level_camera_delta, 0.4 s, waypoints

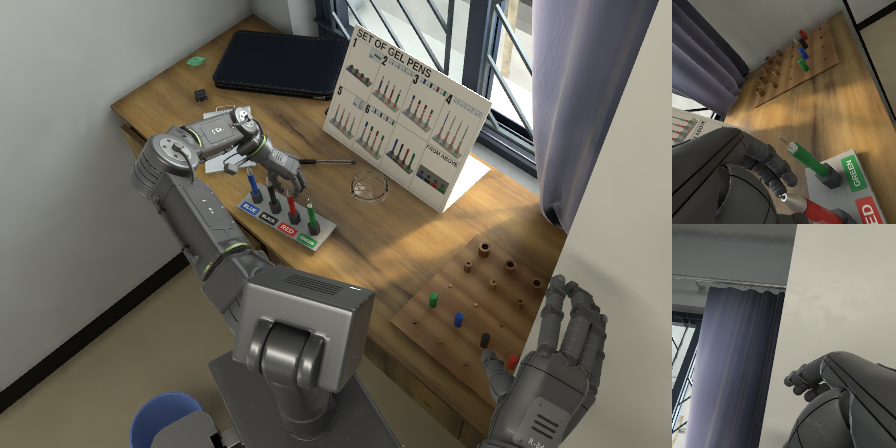R 124 525 249, 10 42 90, 58 -76 30, 81, tips 13 -10 103, 18 89 104, 3 90 105, -11 90 102, -24 88 86. L -204 1152 905, -1 100 0, -96 -1 26, 21, tips 12 -22 104, 20 -57 105, 5 -56 105, -8 -34 55, -18 -33 50. Base. Camera 2165, -7 82 57, 100 8 0

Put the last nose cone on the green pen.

R500500499500500500500t500500500 L526456481500500500501t500500500i500500500m500500500l501500500 B500500500
